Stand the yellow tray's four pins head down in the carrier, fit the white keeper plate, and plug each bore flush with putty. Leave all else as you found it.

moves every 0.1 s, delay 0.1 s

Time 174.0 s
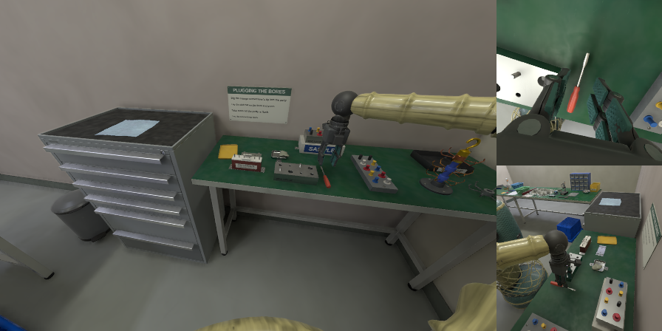C534 R586595404500600500599500486040e658527308

R501510501
R502516502
R502518502
R501513501
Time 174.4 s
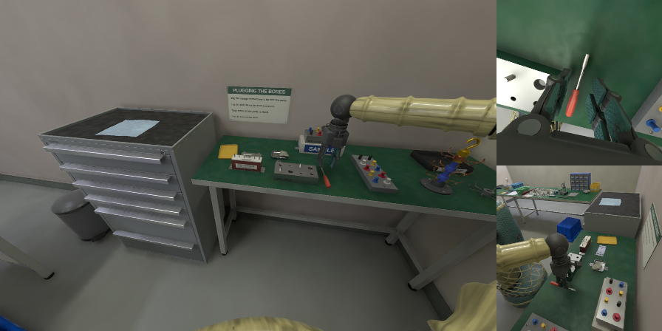C534 R587600404500600500599500486036e658529309

R500507500
hold
hold
hold
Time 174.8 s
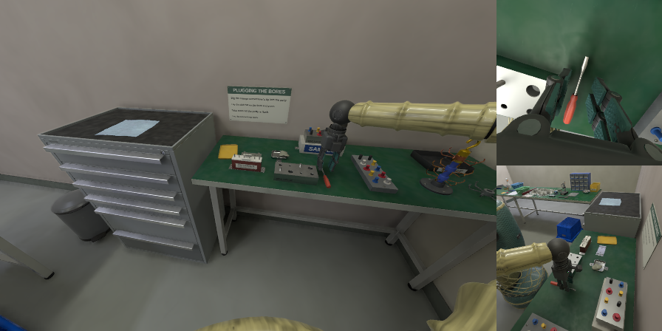C534 R587603405500600500599500486036e658530309

hold
hold
R499499500
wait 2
R499499499500499499484
R499501499
R499503500500500500500
R500505500
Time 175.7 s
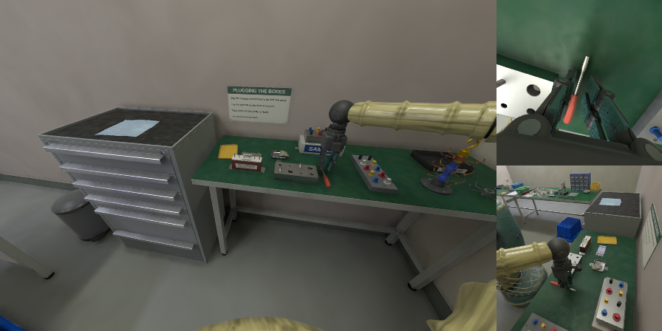C534 R587604405500600500599500487020e658529310

R500505500
R499505499
R499505499e501505501
R500505500e501505501
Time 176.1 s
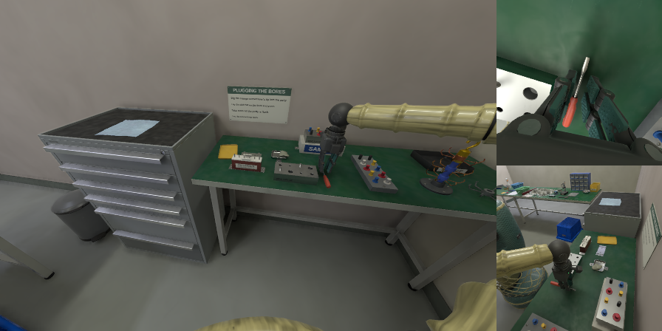C534 R587606405500600500599500487020e658531310

R500505500e500503502
R499505500
R499505499
R500505499
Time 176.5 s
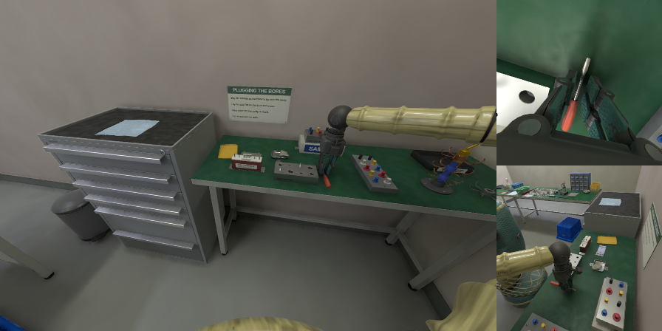C534 R587608405500600500599500487020e659531311

hold
R499500500
R499499500500500500480
hold
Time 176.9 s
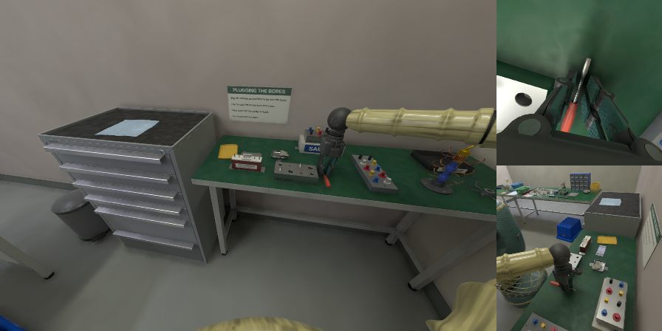C534 R587609405500600500599500487020e659532311

hold
hold
hold
hold
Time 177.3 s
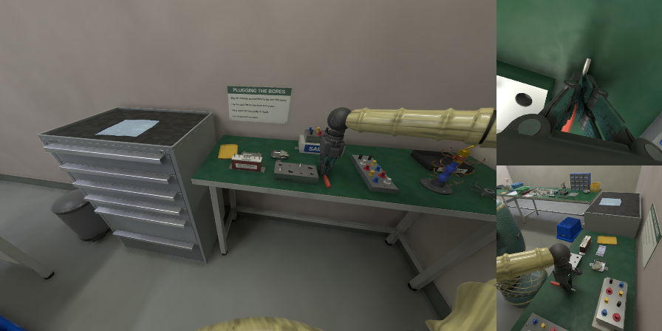C534 R587610405500600500599500487005e659532311

R499490500
R499479500500501500500
R496466501498506500500
R493455502497511500500e490481501
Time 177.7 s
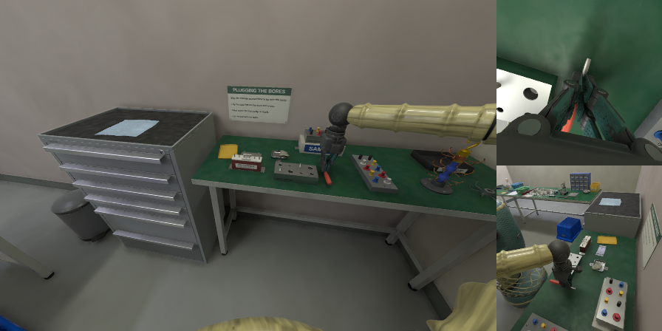C534 R586601405500600499599500483005e657528310

R490445504496516501500e485476503
R488440505495520501500e481471503
R486436508495523502500e477467505
R484437510495524502500e475468506
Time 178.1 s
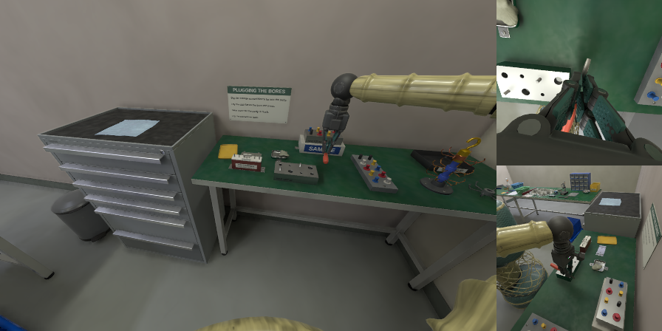C534 R582576407496600493590500456005e650516311

R482437513495527503500
R479439517494531505500
R475442523494536506500
R473448527495540507500
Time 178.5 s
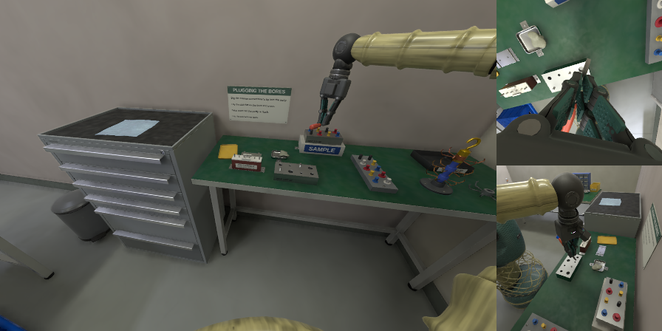C534 R573549414484598489560500420005e636502315

R472458530496541508500e472482510
R473468532498542510500
R474482533500542510500
R476493533501542510500
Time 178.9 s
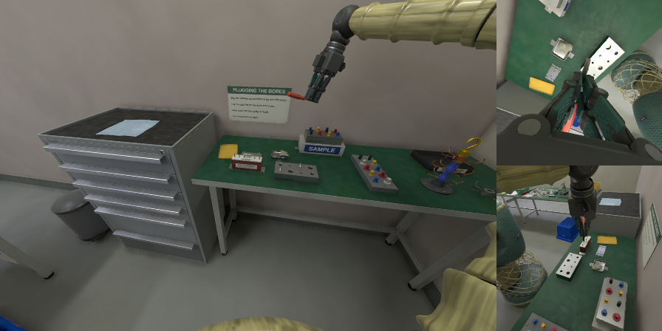C534 R561534428467594499502500400005e624495318

R478503532503543510500
R481513529504542509500
R485524526506542509500e495486487
R487535524507542508500e488481486
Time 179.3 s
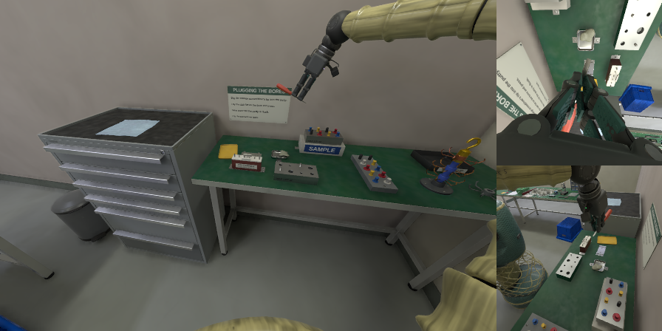C534 R552539441462589527442500419005e620489315

R490544520508540506500e474473486
R492550515508537504500e456467489
R496548509508531503500e447467493
R499544505507526501500e444473499
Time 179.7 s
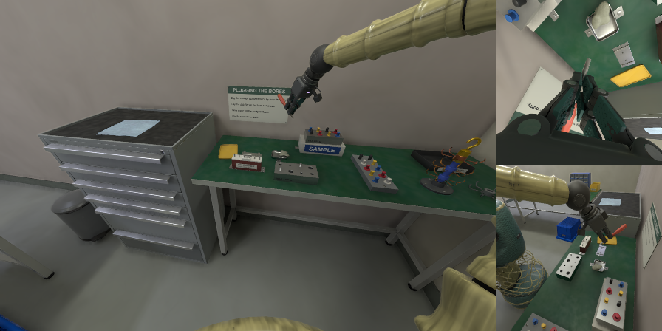C534 R549556448475583551410500456005e609480311

R501542503505523501500e436477503
R501543501504520500500e427482507
R502543500504517499500e421487510
R503543499504516499500e415494513
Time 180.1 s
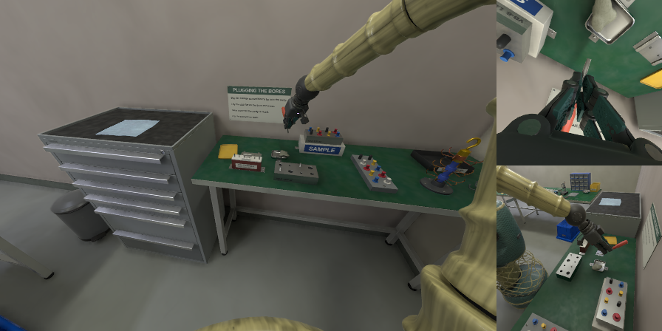C534 R549576450494577563400500490005e574469313

R503542499504517499500e411503516
R503541499504516499500e412511516
R502531498503512499500
R502520498502508499500
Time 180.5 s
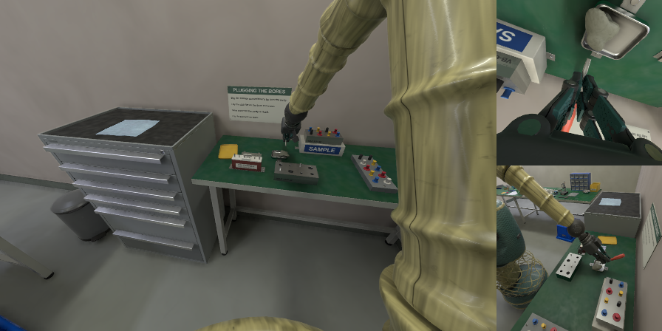C534 R549591450508574567401500512005e541472319

R502510498
hold
R500500499500500500500
hold
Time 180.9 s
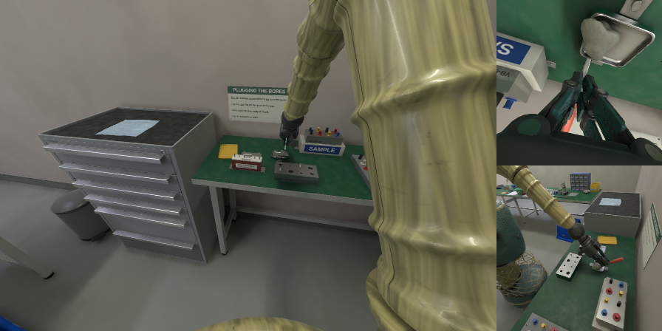C534 R549594450511573567401500515005e535474320

R500501499
R500505500
R500509501
R500510501
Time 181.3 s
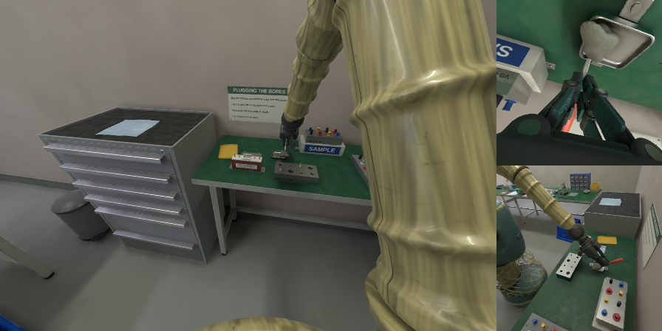C534 R550596450510573567401500515005e534475321

R500508500
R499506499
R499506499
hold
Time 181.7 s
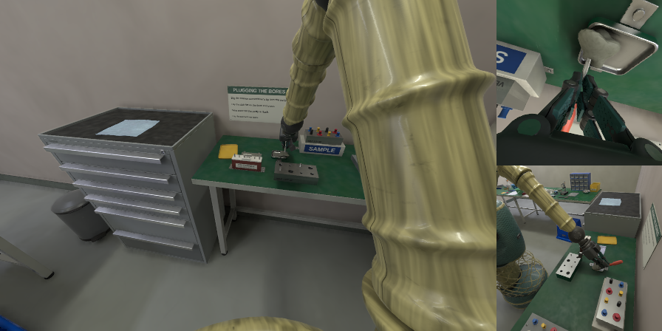C534 R550599450510573568401500515005e532476323

hold
hold
R499493500
R498483499498500500500
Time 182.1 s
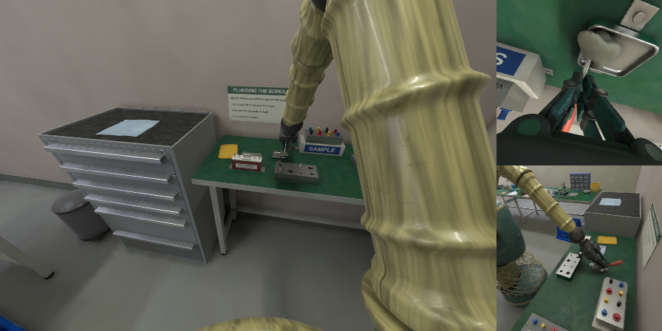C534 R549598450511573567401500515005e533476322

R494472497493500501500
R487466495488500502500
R476471488484500503500
R466480480481500504500e536493494
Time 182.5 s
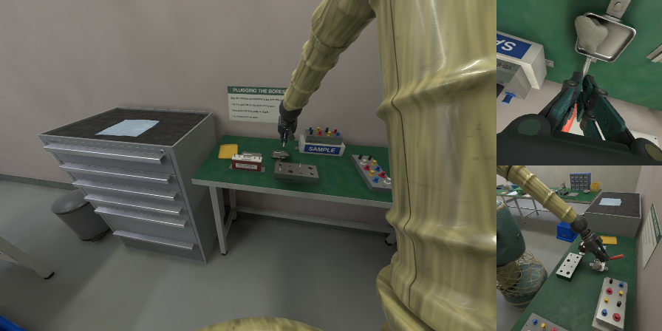C534 R544586447509583555401500516005e547470317

R457492473481500504500e521498498
R453501469482500503500e506501502
R452507469483500503500
R453507469484500503500
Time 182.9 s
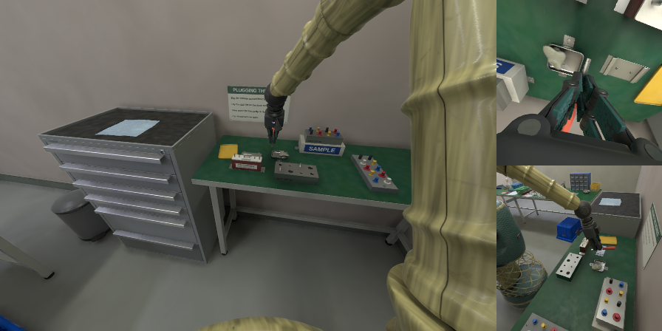C534 R525585434505595531401500516005e551470317

R459507471486500503500
R466506476488500503500
R477509485492500502500
R489511493496499501500
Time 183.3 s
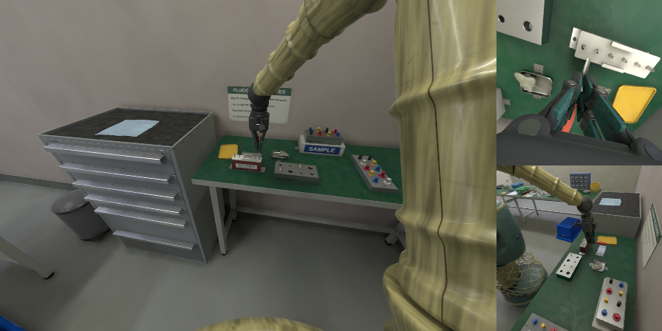C534 R511588424503599515401500516005e548472319

R496508497498500501500
hold
R500500500500500500500
hold
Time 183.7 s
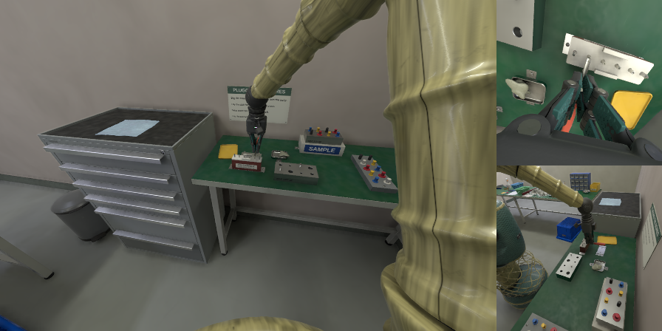C534 R510590423502599513401500516005e548472321

hold
hold
R500502499
R499505499
R499506499
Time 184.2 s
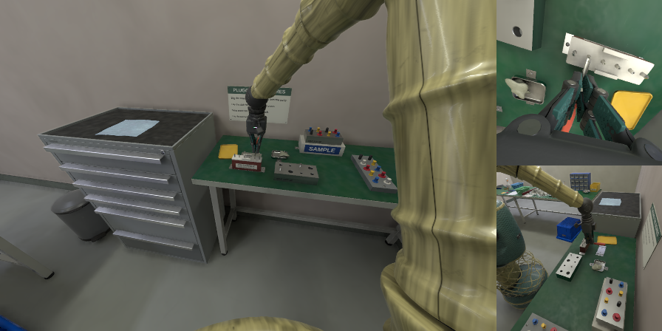C534 R510591423502599513401500516005e548473321

R500505499
R500505500
hold
hold
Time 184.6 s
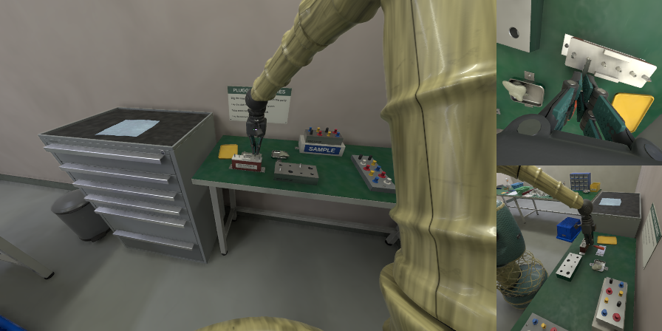C534 R510593423502599513401500516005e548473322

R500500499
hold
hold
hold
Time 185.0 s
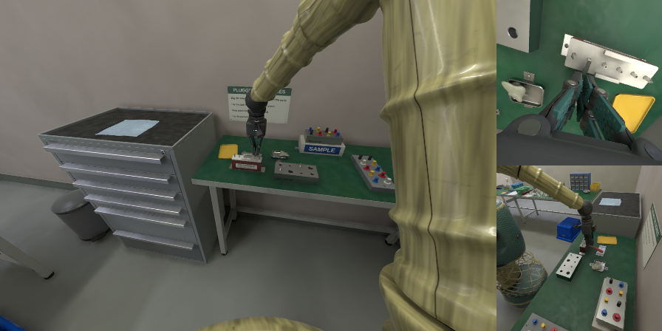C534 R510593423502599513401500516000e547473321

hold
hold
hold
hold
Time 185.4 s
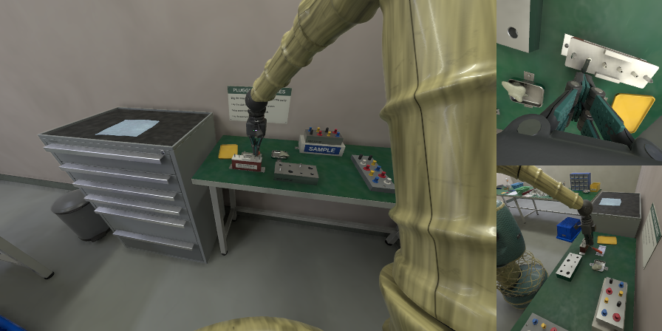C534 R510593423502599513401500516000e547473321

hold
R500497500498500500520
R500494501494500501500
R501497501488500503500
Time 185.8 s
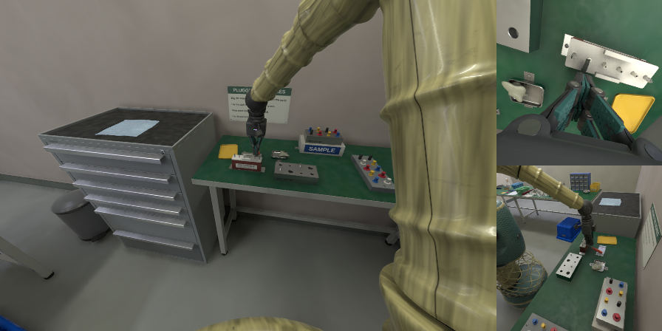C534 R510593423502599512401500516001e548473322

R501503502482501504500
R501506503478501504500
R500506503476501504500
R501504502477501504500
